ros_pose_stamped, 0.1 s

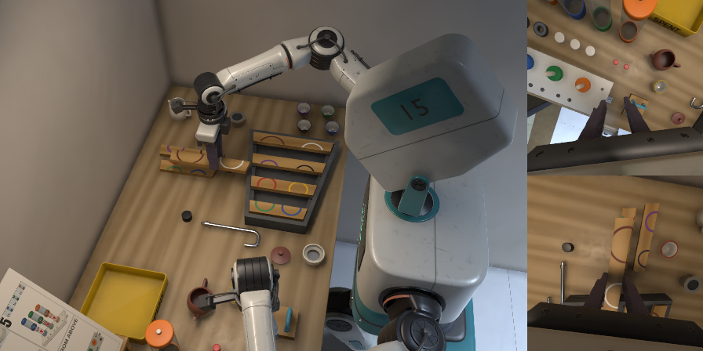R 544 -269 90, 1 0 -100, 0 -100 0, 35. L 330 220 137, 0 0 -100, 52 -86 0, 41. Base. Camera 231 609 1159, 13 -62 -78, -98 -19 -1
right_pose: {position: {x: 0.5439, y: -0.2685, z: 0.0902}, orientation: {x: -1.000, y: 0.002, z: -0.006, w: 0.001}}
right_gripper: {position: 0.0350}
left_pose: {position: {x: 0.3299, y: 0.2199, z: 0.1375}, orientation: {x: 0.964, y: 0.267, z: 0.001, w: 0.000}}
left_gripper: {position: 0.0410}
base: {forward: 0.0000, left: 0.0000, turn_left: 0.000}

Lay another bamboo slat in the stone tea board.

right_pose: {position: {x: 0.4949, y: -0.2934, z: 0.0962}, orientation: {x: -1.000, y: 0.003, z: 0.000, w: 0.001}}
right_gripper: {position: 0.0259}
left_pose: {position: {x: 0.3299, y: 0.2199, z: 0.1376}, orientation: {x: 0.964, y: 0.268, z: 0.001, w: 0.000}}
